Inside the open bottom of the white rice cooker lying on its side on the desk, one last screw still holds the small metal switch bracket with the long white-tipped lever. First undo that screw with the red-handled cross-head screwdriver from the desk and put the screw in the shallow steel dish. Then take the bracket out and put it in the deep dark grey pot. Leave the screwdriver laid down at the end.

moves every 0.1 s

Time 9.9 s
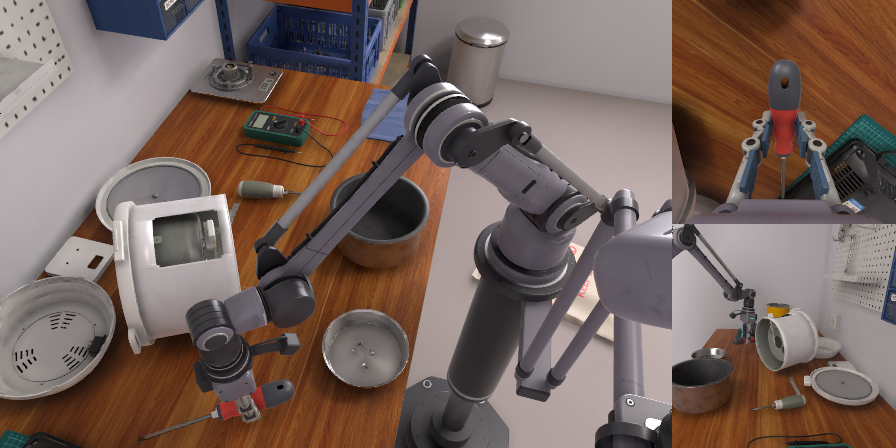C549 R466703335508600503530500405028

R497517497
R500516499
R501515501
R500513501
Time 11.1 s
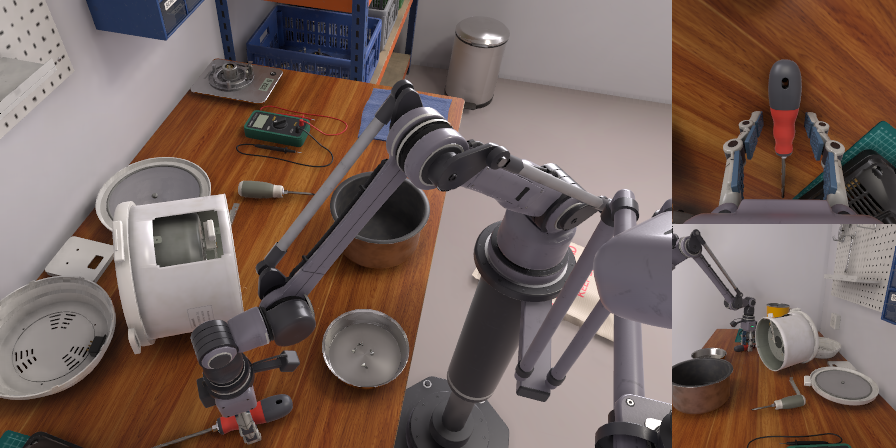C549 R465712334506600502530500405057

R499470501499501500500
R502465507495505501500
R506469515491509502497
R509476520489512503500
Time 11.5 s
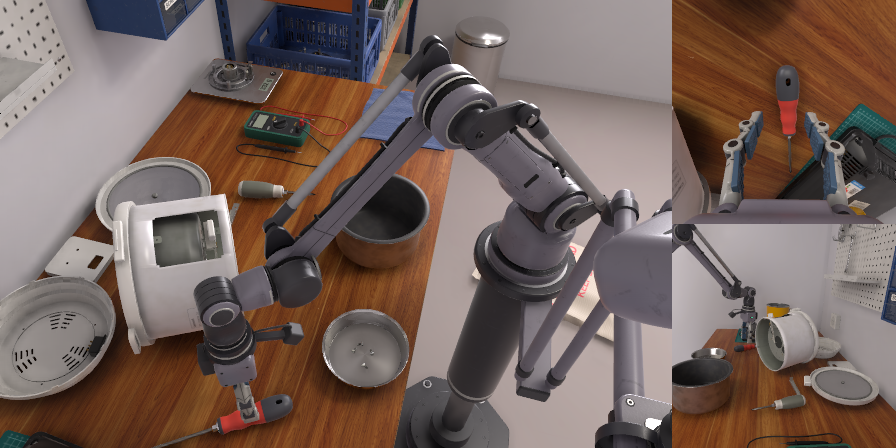C549 R467698338504600493522492403054

R510482521488514503495
R511481523487514503500
R510479523488514503500
R510478522488514503500
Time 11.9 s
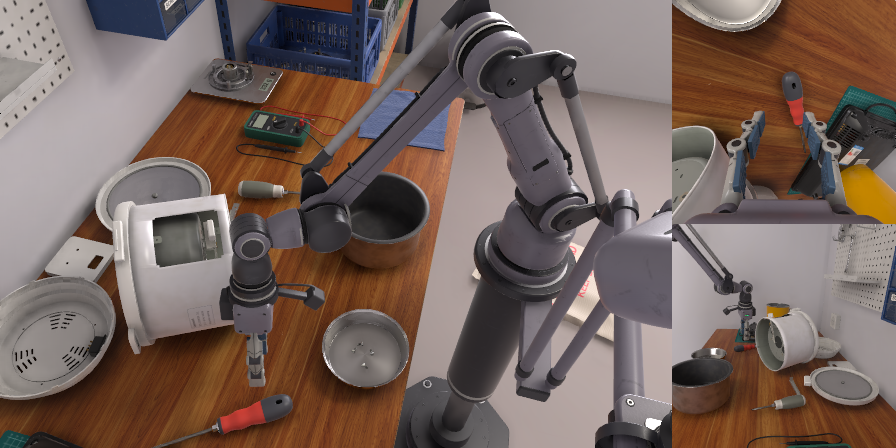C549 R471690348495597474502474403052

R510477522488514503500
R506479522488514503500
R502482522488515504496
R499485521489515504500
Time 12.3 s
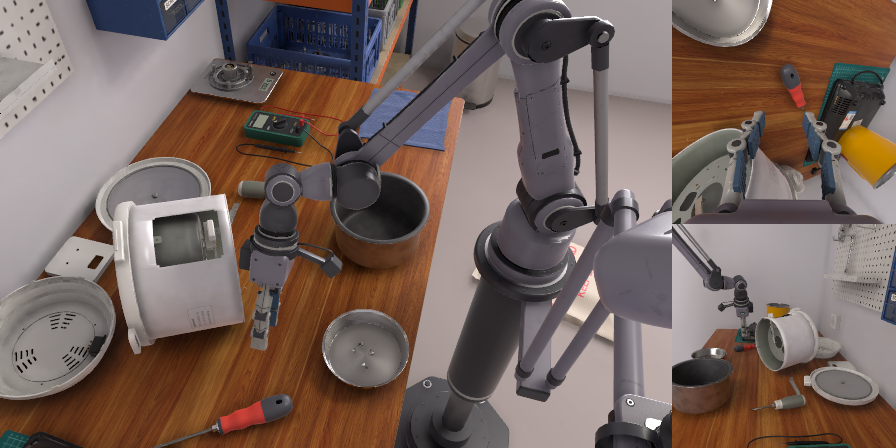C549 R474681357483590459483457411048

R497485520489514504495
R497485520489514504500
R498485522489515504500
R498485522489515504500
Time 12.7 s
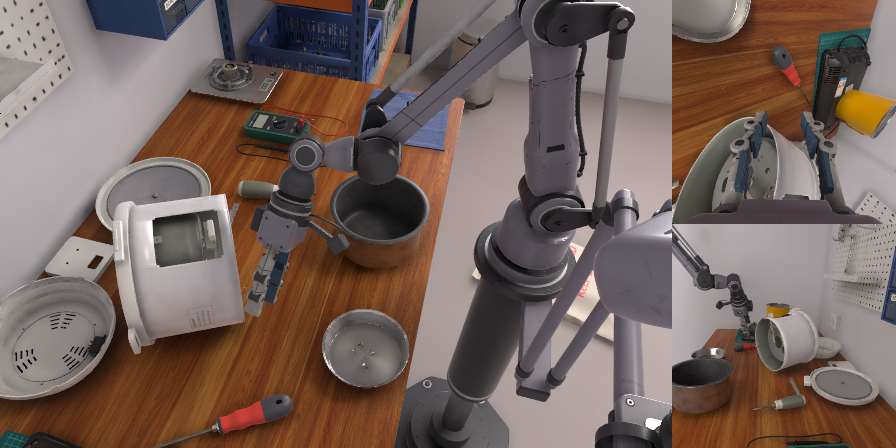C549 R473675366468581450468442425046

R498484522489515505497
R499483523489515505500
R500483524490515505500
R500483525490515505500
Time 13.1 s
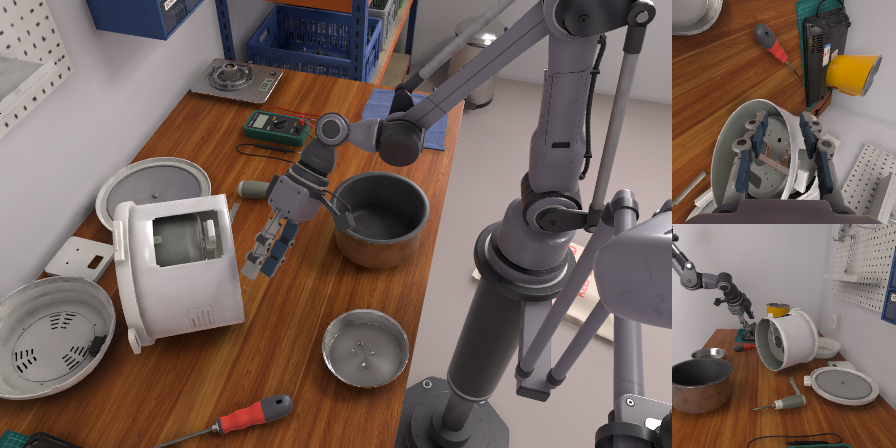C549 R472667376451570448458428444043

R500483525489515505500
R498486524489515505500
R496488524490515505496
R494490524490515505500
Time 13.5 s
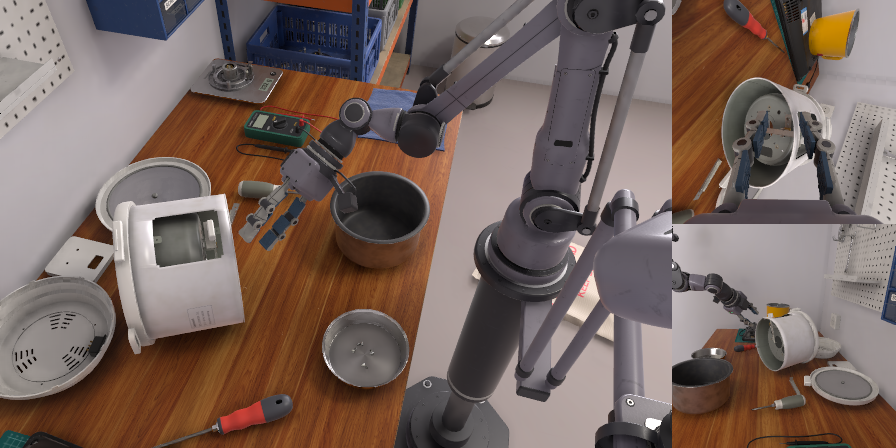C549 R471661387435557450454418466039

R493492524490515505495
R492494523490515505500
R493495523490515506500
R494495524490515506500
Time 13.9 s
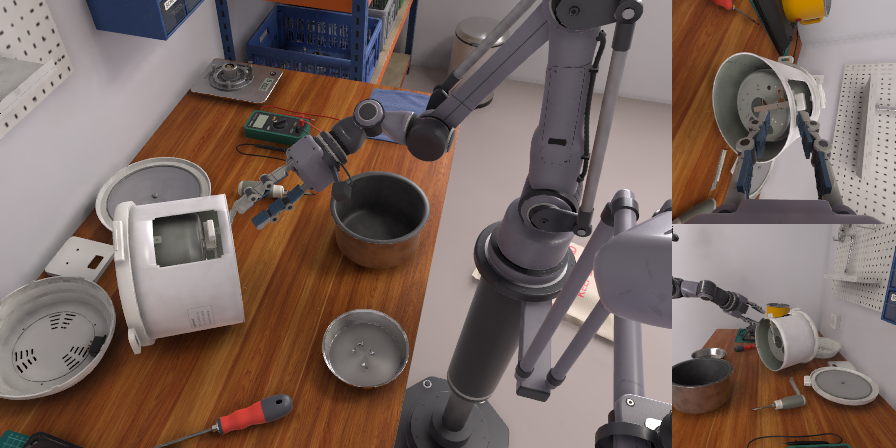C549 R468659397420544459456411490038

R495495524490515505500
R496496520492513505500
R497497516494510504497
R499499509496506502497
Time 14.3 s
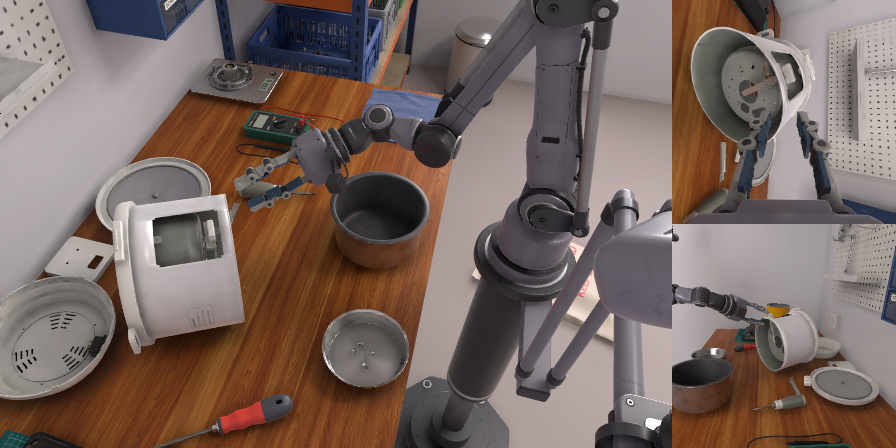C549 R466657405411534469462408507035

R500500504
R500500501500501500500
hold
hold
hold
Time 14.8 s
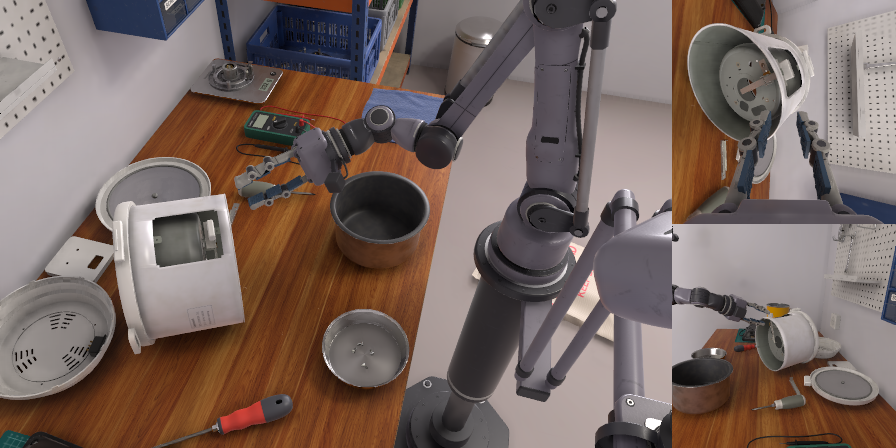C549 R467657405411534470462408509035

R490504496500500500497
R480507492500500500495
R475509490
R475508490500499501494
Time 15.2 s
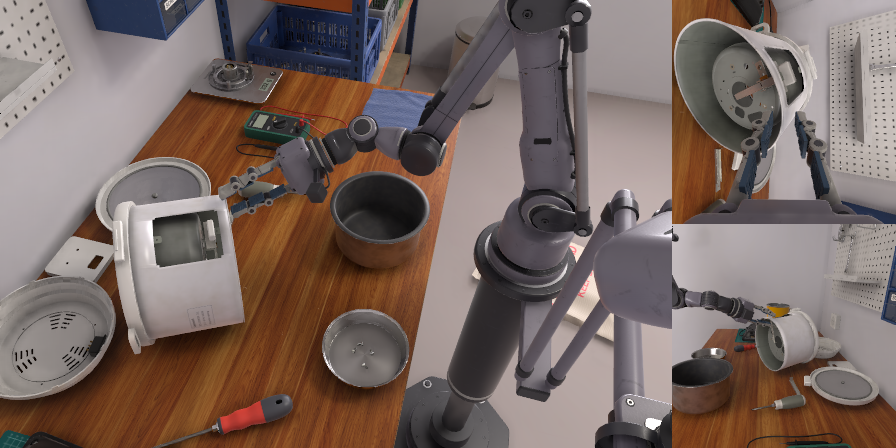C549 R458660402411534470462408509027

R476504491
R476499491500500500496
R476491492500502499500
R475485493500502500497
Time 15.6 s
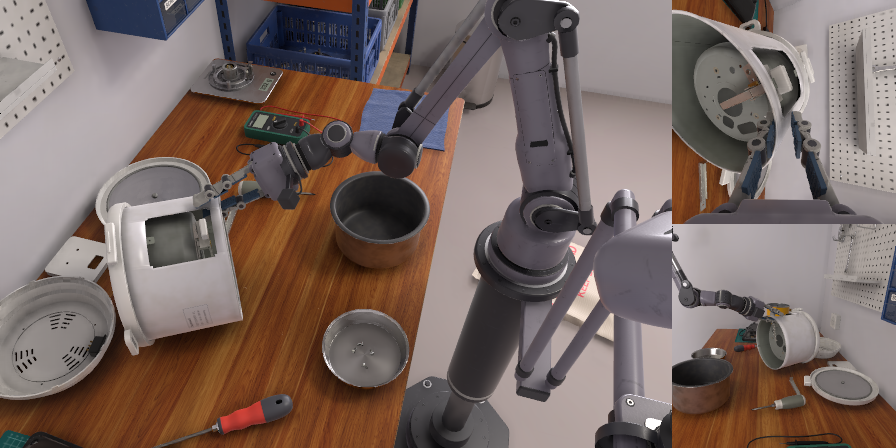C549 R448658398411534471462408509017

R474482493500502500500
R472483493500503500496
R472484493500503500500
R472486493501503501496
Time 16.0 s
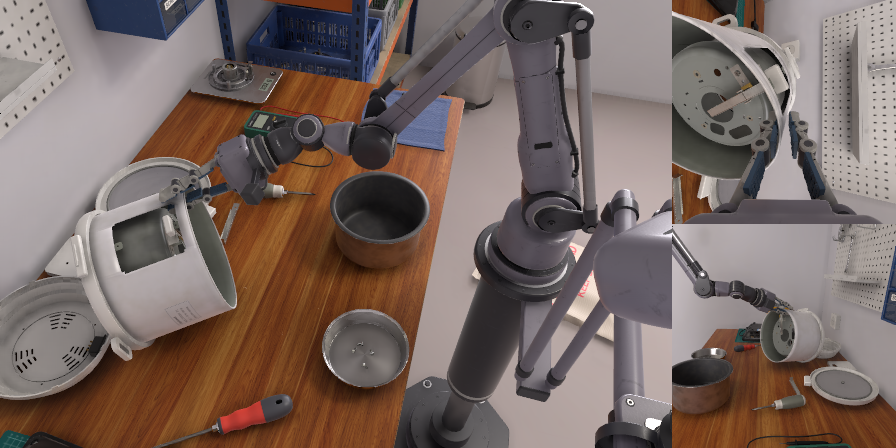C549 R436651395410534474462408510010

R472488493
R475490493500502500500
R485494496
hold
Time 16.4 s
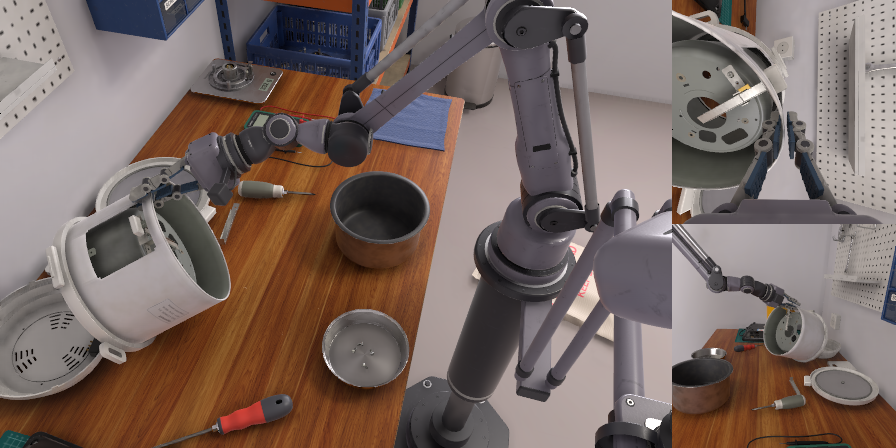C549 R427648393409535477462408510008

R500499501
R501499501500500501492
hold
R500500500500500500500
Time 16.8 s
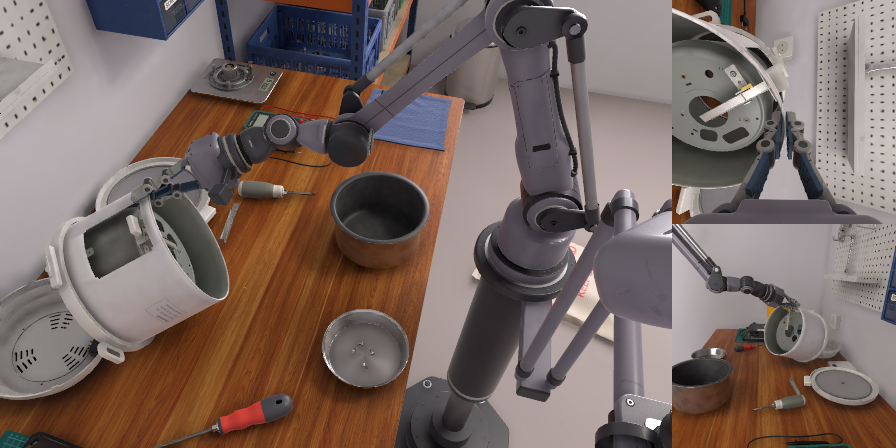C549 R427648393409535477463408509004

hold
hold
hold
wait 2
R501497500
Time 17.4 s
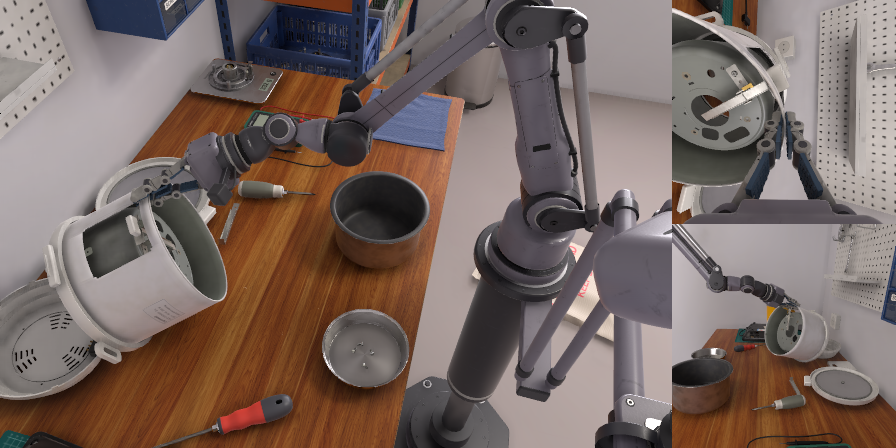C549 R427648393409535477462408509003

hold
hold
R500498500
hold
R498498500499500501500
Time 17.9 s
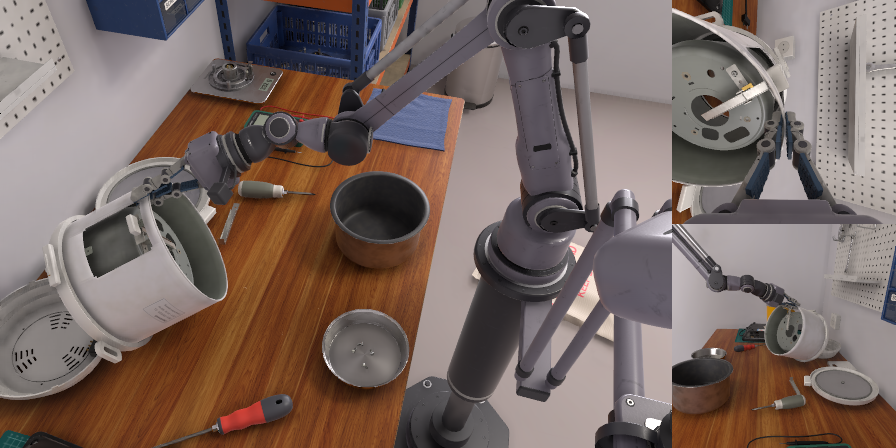C549 R427648393409535477462408509003

R488495497500500496500
R478492493502500491500
R478490491502500488500
R489486492502500487500
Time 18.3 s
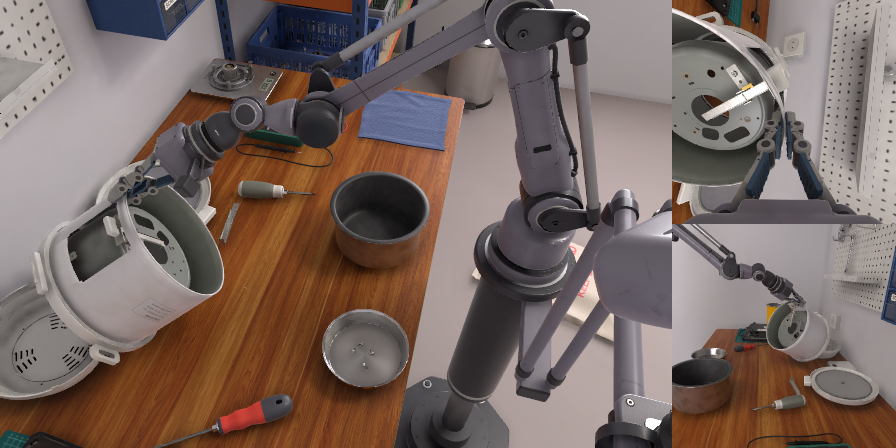C549 R419645391417551479447415506003

R516488495502500489500
R542492499502500491500
R555495502501499493500
R555497503501500493500
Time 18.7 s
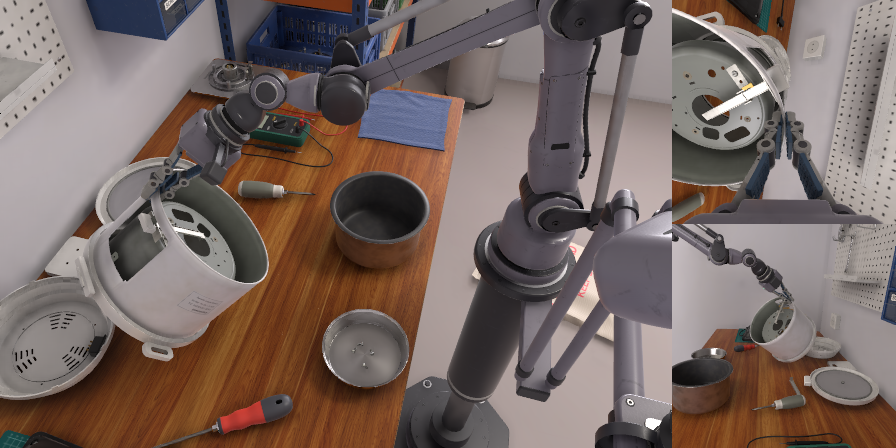C549 R437642391425563481435424503003

R555500503501500493500
R554502502502500492500
R548506500502500489500
R537510498503500486500
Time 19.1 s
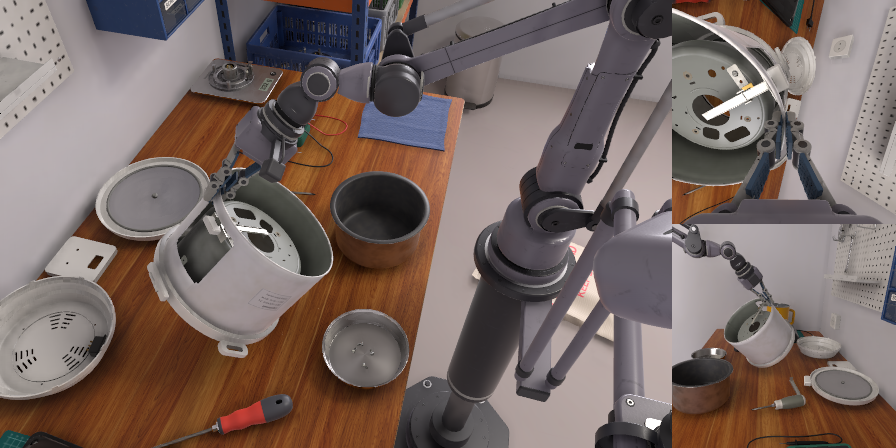C549 R458645391435574484425434500003

R511515495503499484500
R486518492504499483500
R470520490504500483500
R466522489504500482500
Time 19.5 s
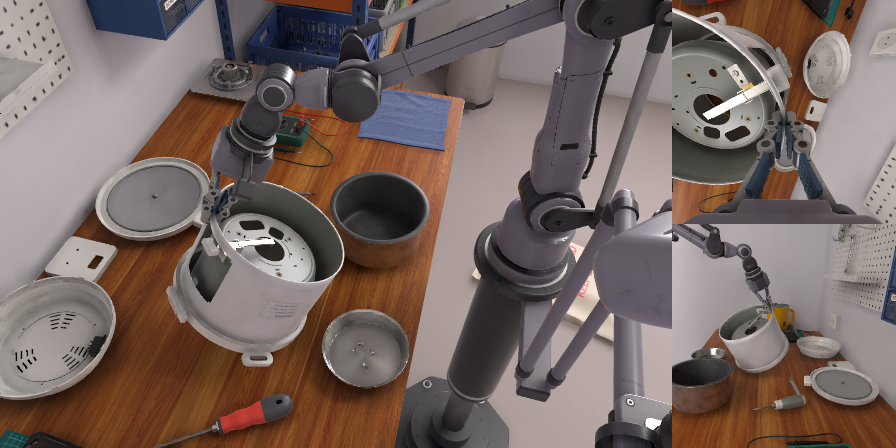C549 R452653388455589490411455496003

R464524490504500482500
R465527491503500482500
R468528492503500483500
R471529492503499485500
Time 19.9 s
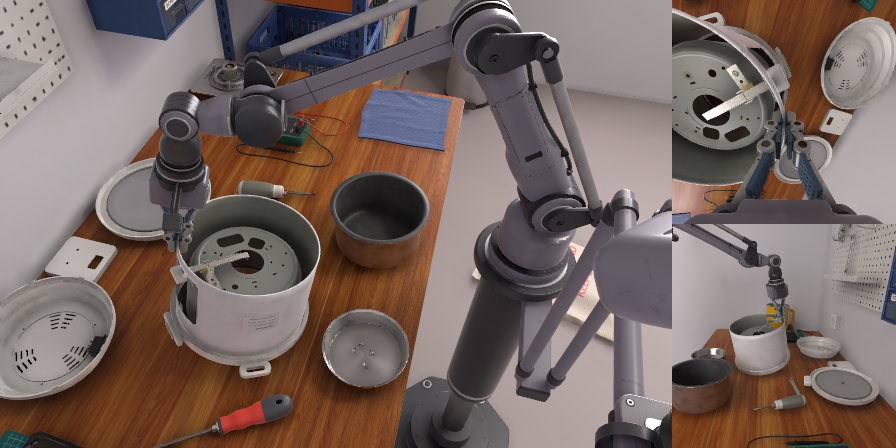C549 R437665384481598496402481495003

R477525494503499488500
R482522495502500490500
R485519496501500491500
R487517497501500493500
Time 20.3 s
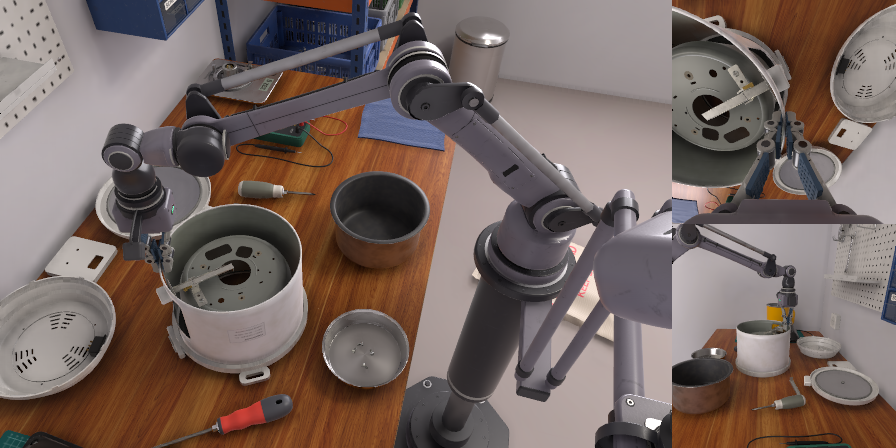C549 R429675382498600500400498495003

R492510499501499496500
R496503499500499499518
hold
hold
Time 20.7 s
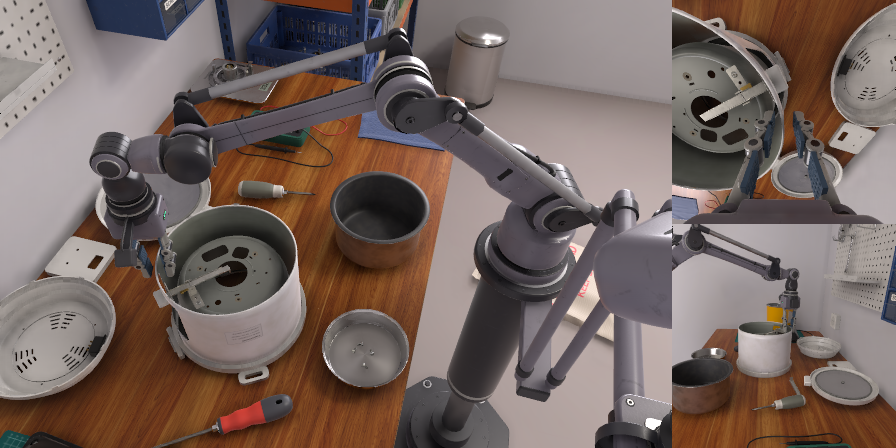C549 R427676382500600500400500494024

R501500500
hold
hold
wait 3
R500501500
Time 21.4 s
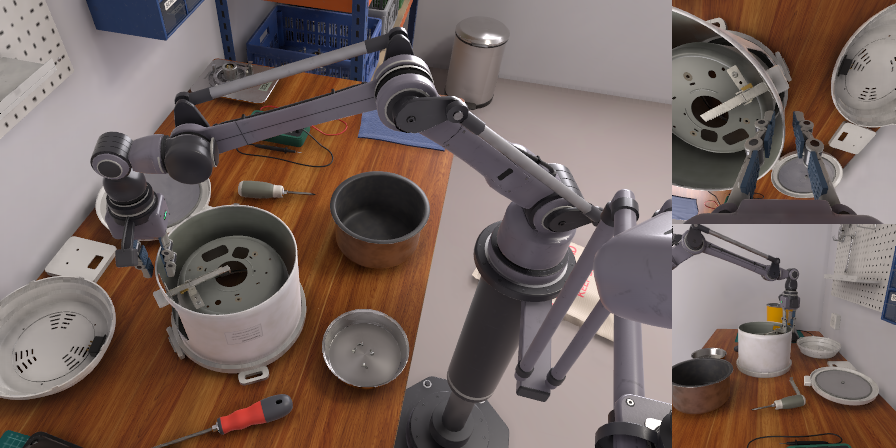C549 R428676382500600500400500494024

hold
R499501500
hold
R500500500
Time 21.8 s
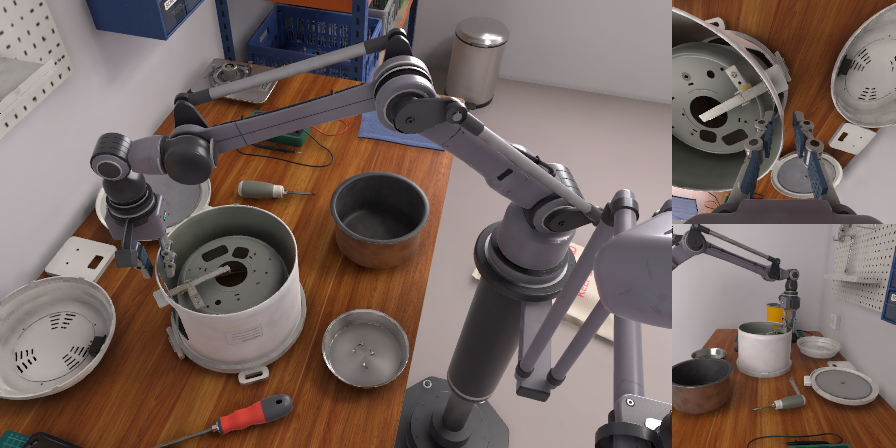C549 R427677382500600500400500494024

R500498500500500500503
R500486500
R501473499500499500507
R507469495500495501500
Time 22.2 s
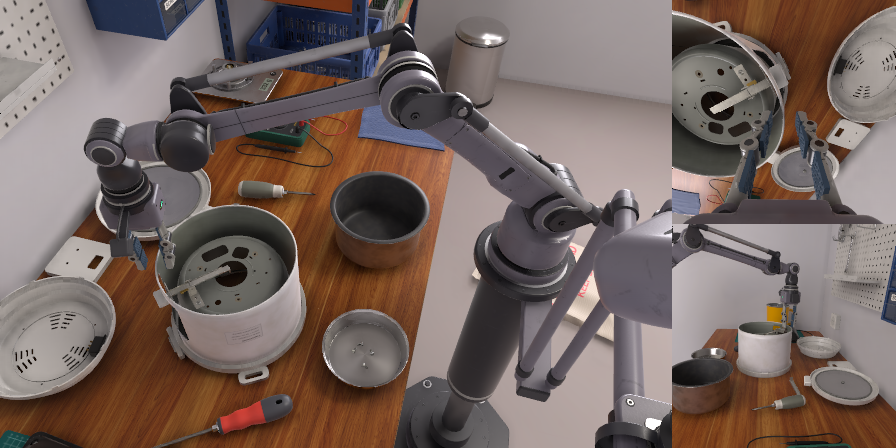C549 R428669381500600500400500493032

R513473489501490502503
R518485485502486502500
R522496482502483503500
R524501481502482503500
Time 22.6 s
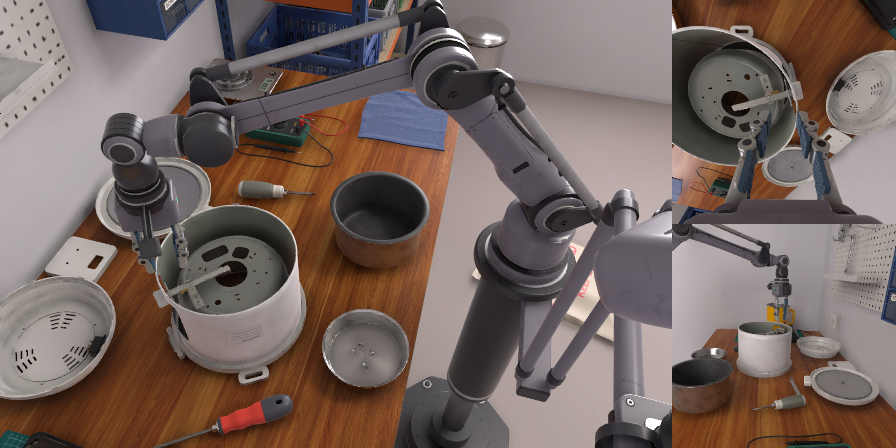C549 R436664375496600502404496471035

R524501481502482503505
R523501481502482502500
R523501481502482502500
R523501481502482503500
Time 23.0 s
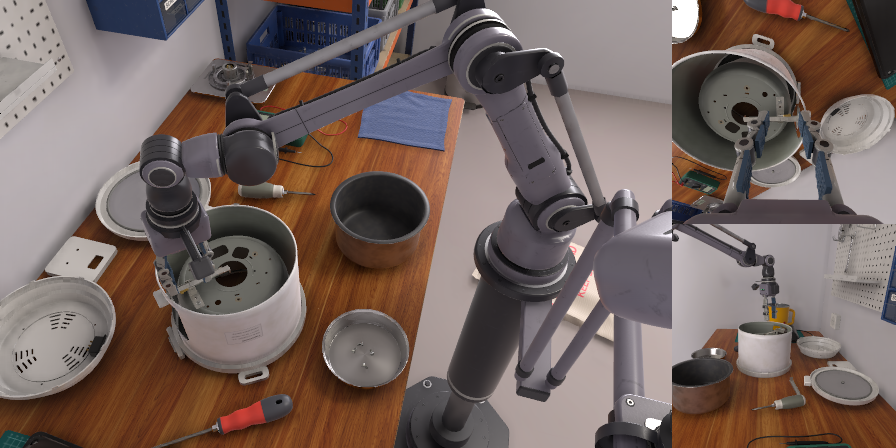C549 R446664367491600504416494446040

R523501481502482503505
R523501481502482502500
R523501481502482502500
R524501481501482502503
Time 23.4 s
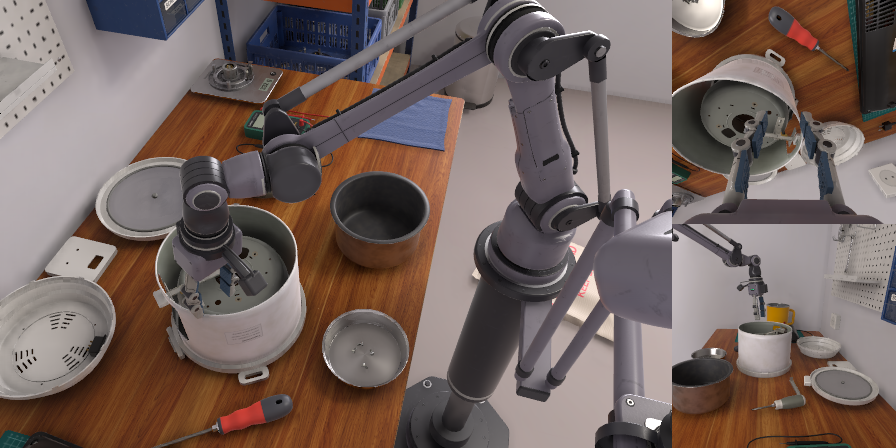C549 R457665358486599503434493425047

R524501481501482503505
R523501481502482503500
R523501481502483502503
R523501481502483502500
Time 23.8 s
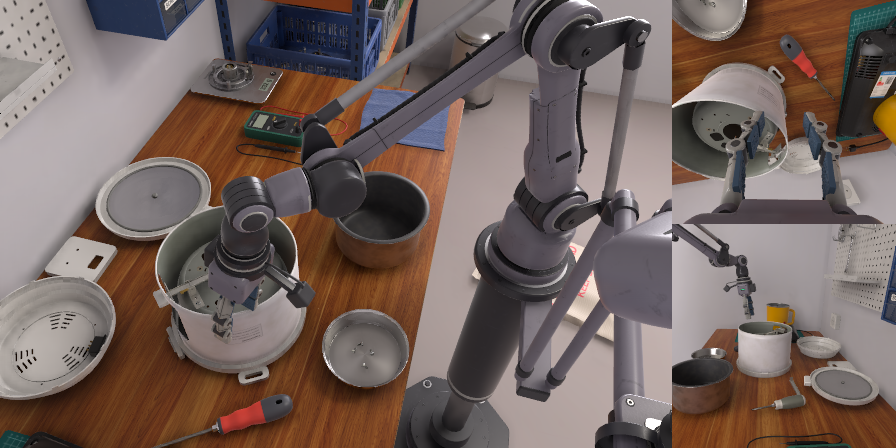C549 R467665350481598502456493410053

R523501481502482503500
R523503482502481503500
R521507483501482502504
R517515486501482502500
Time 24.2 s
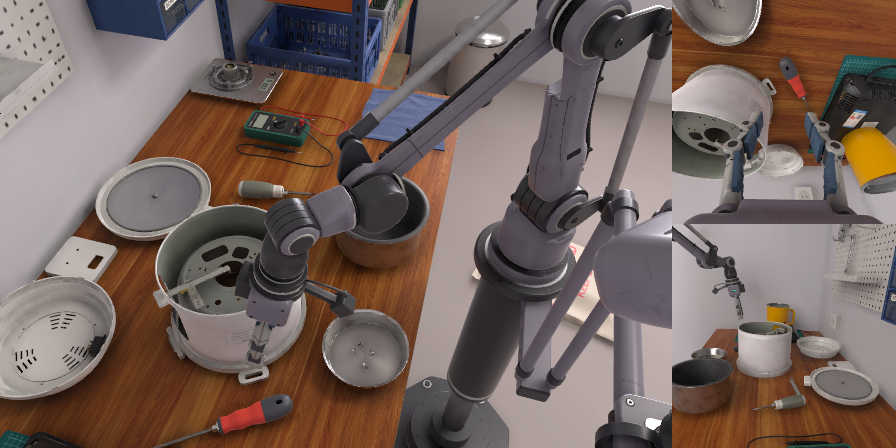C549 R476668343477597499483494402057

R512524489502483502500
R508534493502482503500
R505541496502482503503
R504544497502482502500
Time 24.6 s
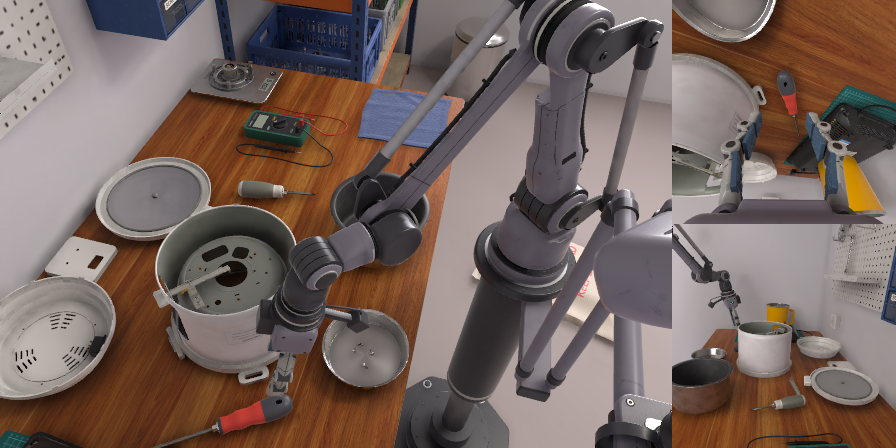C549 R479683340474596495510498401060

R503543497502483502500
R503537498501485502500
R502530498501488502500
R501517499501493501500
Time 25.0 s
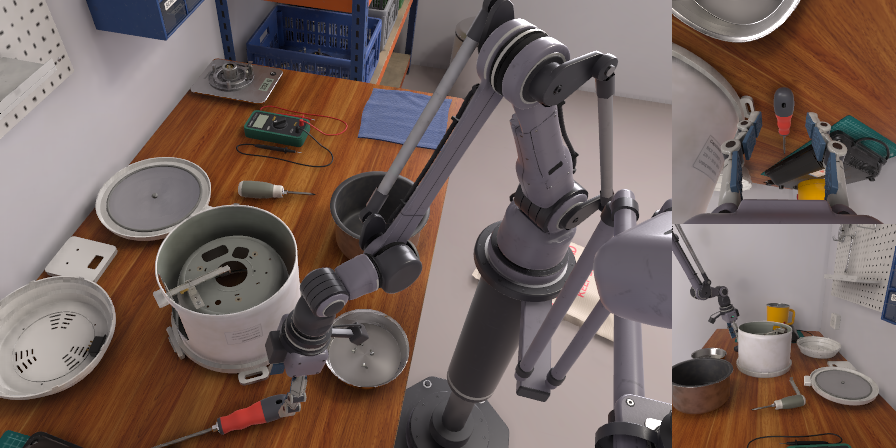C549 R480698339472596491530500405060

R501506499
R501502500
hold
hold
hold
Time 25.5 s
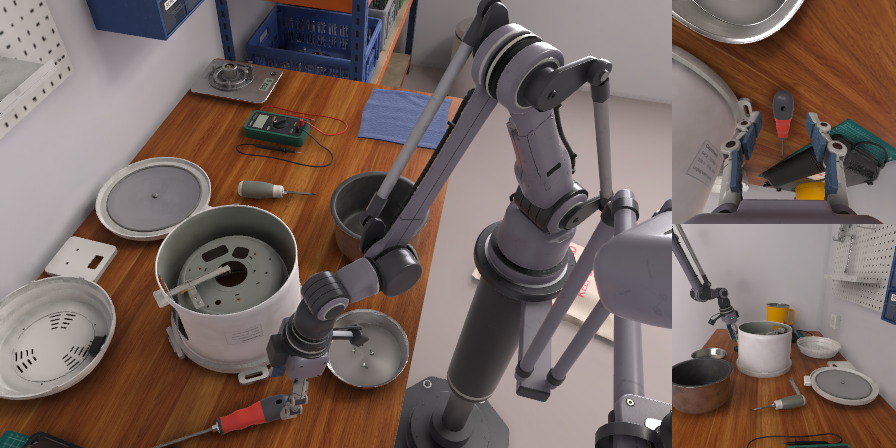C549 R481699339472596491531500405060

R496509499500500499500
R493519499500500499497
R492523498
R493523498500500500497
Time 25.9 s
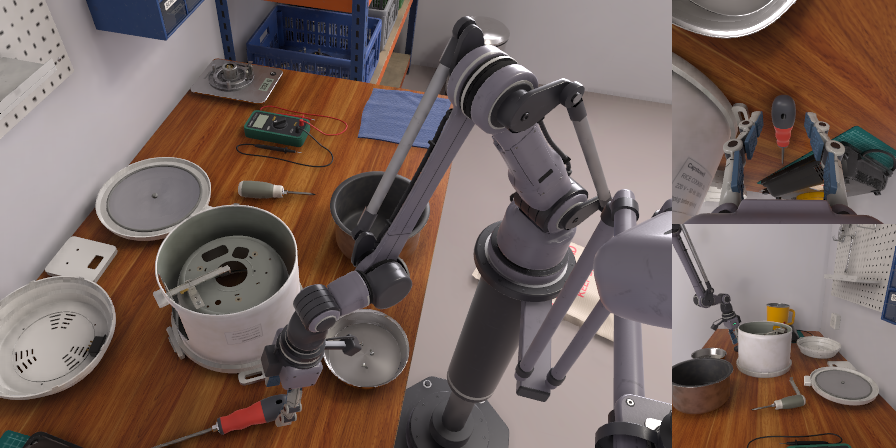C549 R478707338473596491531500405054

R494521498
R495518499
R497511500
R499504500
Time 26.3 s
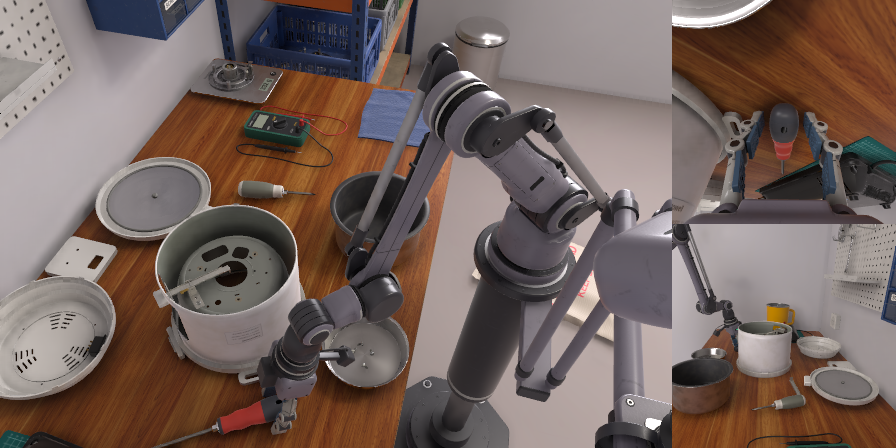C549 R476713338473596491531500405054

hold
R500500500500500500460
R500500500500500500460
R500500500499500500460
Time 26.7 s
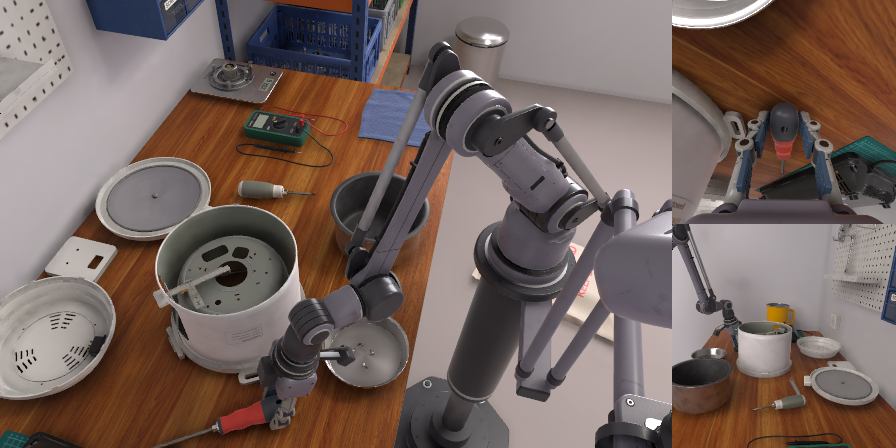C549 R476712338473596491531500405034

R500502499499500500461
R499502500500500500500
hold
hold
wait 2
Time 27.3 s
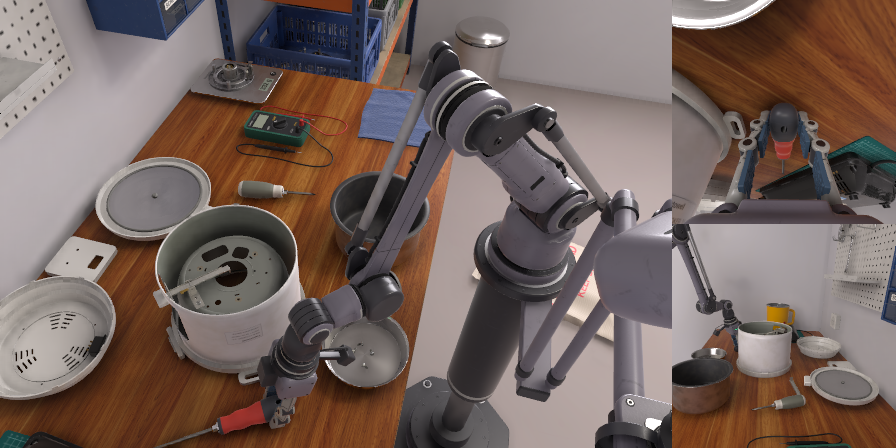C549 R476712338473596491531500405034

R499487499
R498471499499502499500
R497461500496506498500
R495458501492510497500
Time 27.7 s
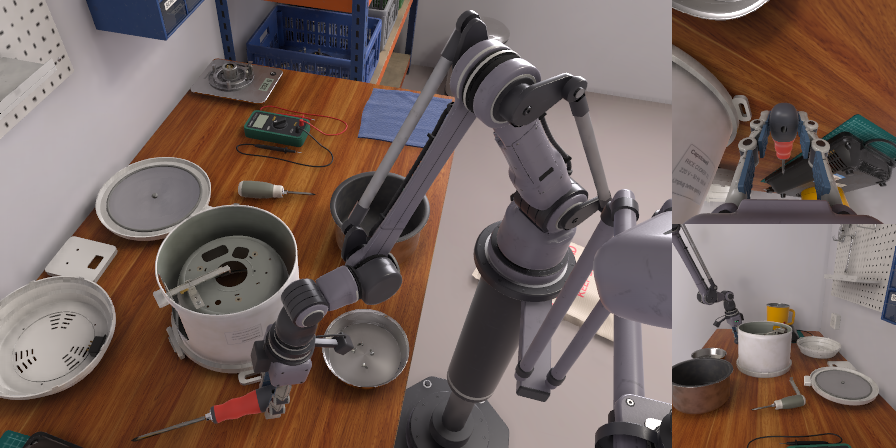C549 R475700338475596489525496403034

R493459501490513496500
R492463501490514495500
R492465501490515495500
R492467502490515495500
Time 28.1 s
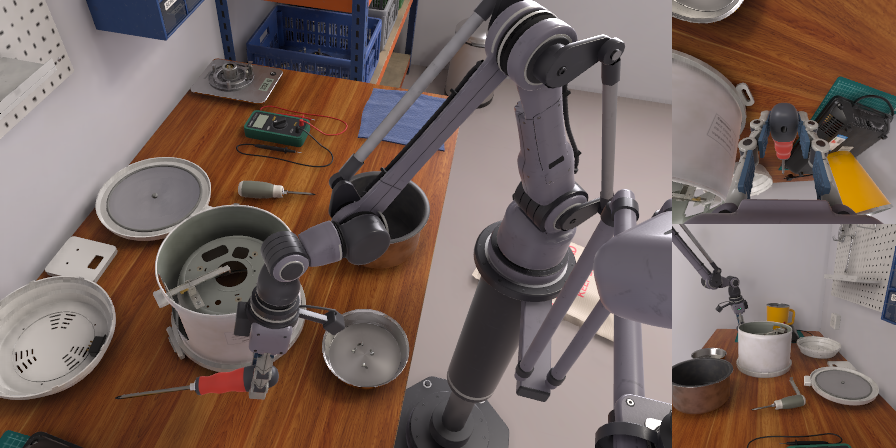C549 R472684338479596480503480402034

R492469502490515495500
R492471502490514495500
R492474502490514495500
R492475502490514494500
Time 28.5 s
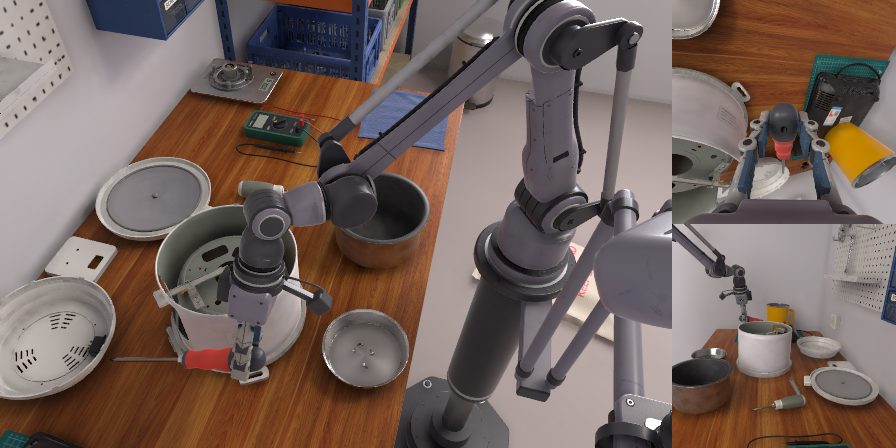C549 R469672339482594470480467408034

R492476503490514494500
R492475503490514494500
R491474504490514494500
R491474504490514494500
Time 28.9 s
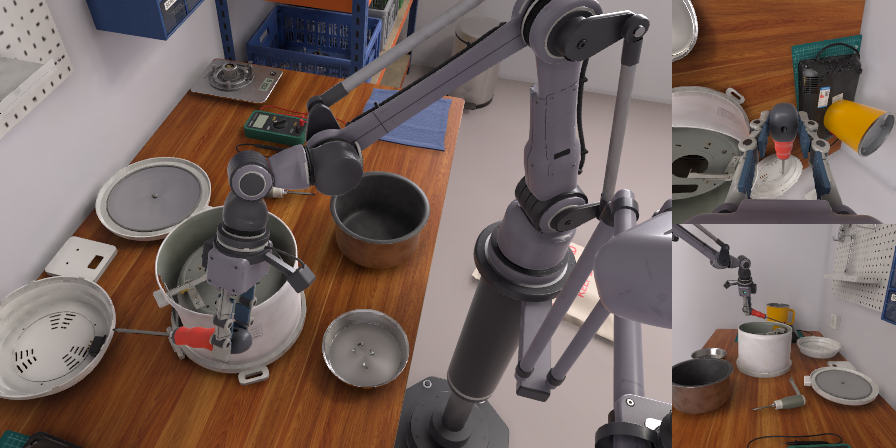C549 R465661341483590460458457420034

R491473504489514494500
R491472504489514494500
R491471505490514494500
R491471506490513494500
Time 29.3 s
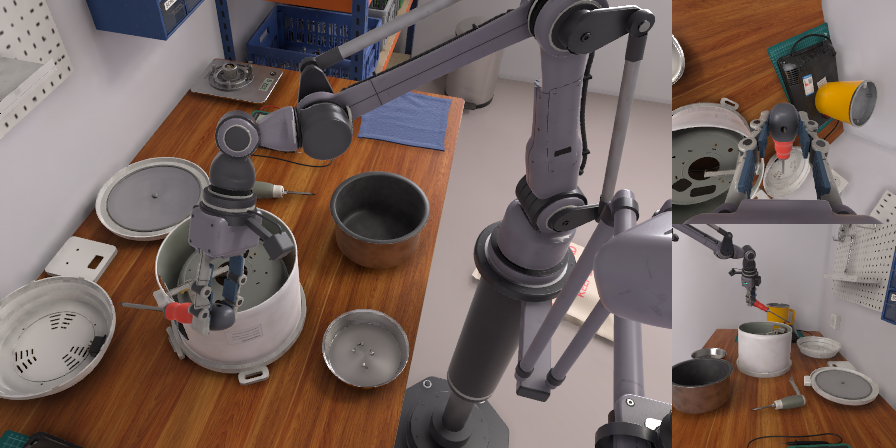C549 R461649342482585451439451438034

R491470506489513494500
R491469507489513493500
R491468508489513493500
R491469508489513493500
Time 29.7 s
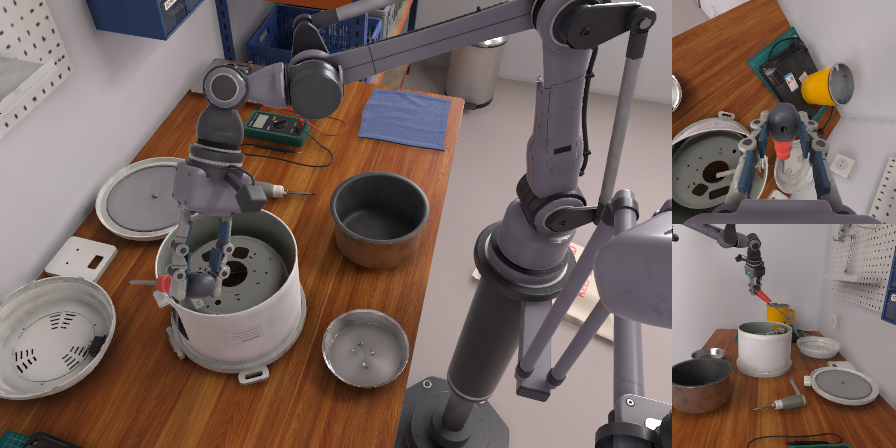C549 R457635346480578441423450460034

R491471508489513494500
R491473509489513494500
R491477509489512493500
R491480510489512493500
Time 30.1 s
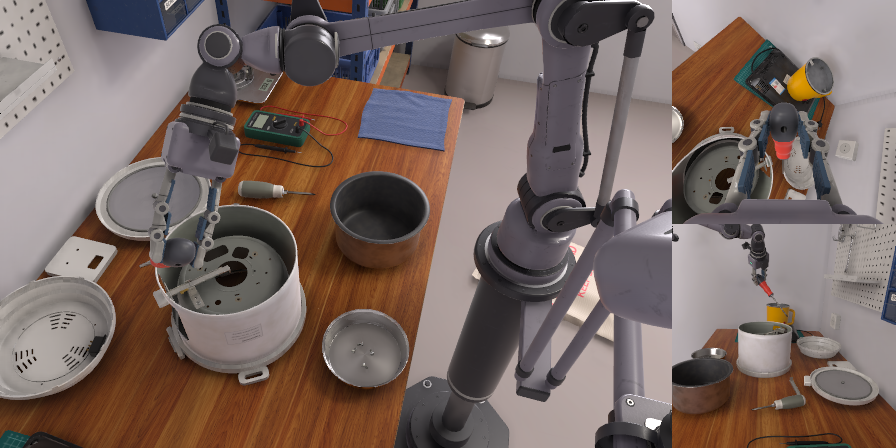C549 R453624349476570433413454483034

R492483511489512493500
R492485512488512493500
R492487512488512493500
R492487512488512493500
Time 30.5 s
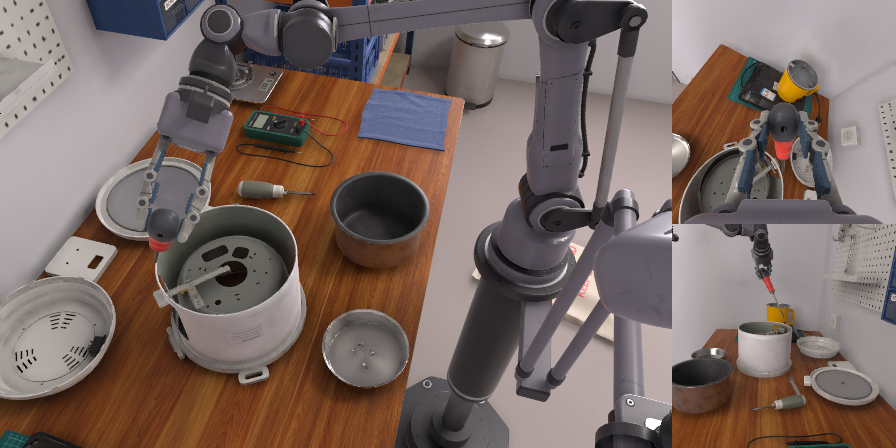C549 R450618354470561426407463507034

R493488513487511493500
R493489515487511493500
R494491515487511493500
R494493515487510493500
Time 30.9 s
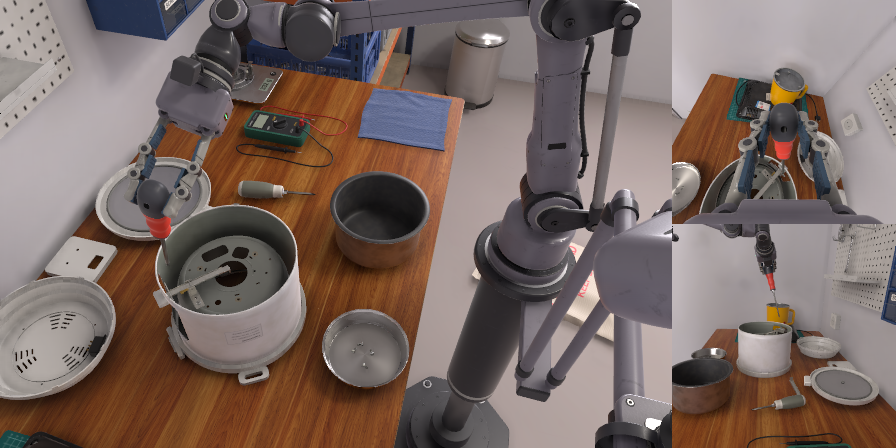C549 R447613360464549421407477528034

R494496516487510493500
R495498517487510493500
R496501518487510493500
R496505518487509493500
